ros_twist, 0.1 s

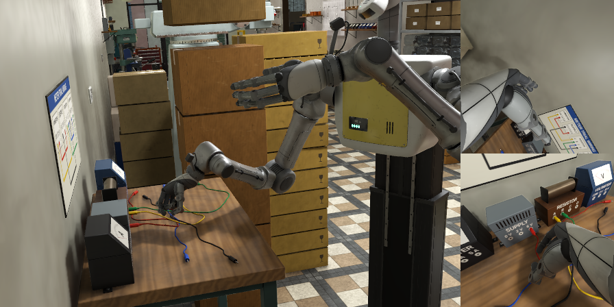R 573 -462 75, 56 33 -77, 28 -94 -20, 12, tips 16 31 122, 18 71 124, 7 47 80, -11 44 72. L 646 21 540, 19 -98 -8, -95 -20 24, 104, tips 9 10 133, 25 -112 135, 7 -113 135, -11 -113 131. Base. Camera 1360 723 656, -65 -72 -27, -73 68 -6

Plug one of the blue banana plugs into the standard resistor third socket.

right_twist: {linear: {x: 0.045, y: 0.197, z: -0.016}, angular: {x: -0.18, y: -0.06, z: 0.76}}
right_gripper: {position: 0.012}
right_thumb: {thumb_x: 0.000, thumb_y: 0.000, thumb_z: 0.000}
right_index: {index_x: 0.000, index_y: 0.000, index_z: 0.000}
right_middle: {middle_x: 0.000, middle_y: 0.000, middle_z: 0.000}
right_ring: {ring_x: 0.000, ring_y: 0.000, ring_z: 0.000}
left_twist: {linear: {x: 0.001, y: 0.003, z: 0.000}, angular: {x: 0.00, y: 0.00, z: 0.00}}
left_gripper: {position: 0.104}
left_thumb: {thumb_x: 0.000, thumb_y: 0.000, thumb_z: 0.000}
left_index: {index_x: 0.000, index_y: 0.000, index_z: 0.000}
left_middle: {middle_x: 0.000, middle_y: 0.000, middle_z: 0.000}
left_ring: {ring_x: 0.000, ring_y: 0.000, ring_z: 0.000}
cmd_vel: {linear: {x: 0.000, y: 0.000}, angular: {z: 0.00}}
